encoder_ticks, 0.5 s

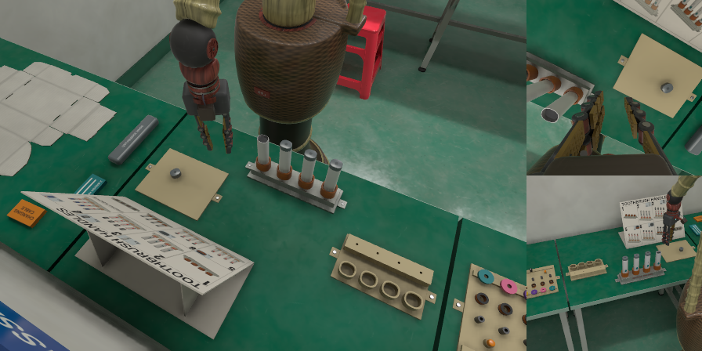R joints -7 9 38 99 2 34 -28, 521 63 169, -1 2 -100, 54 -84 -2, 34. Torso joints 298. Base. Camera 895 423 787, -47 -29 -84, -50 86 -2
1973,2156,2480,3174,2072,2435,1731,34,298,0,0,2048

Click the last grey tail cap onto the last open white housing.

2099,2278,2483,3072,2057,2407,2186,34,298,0,0,2048
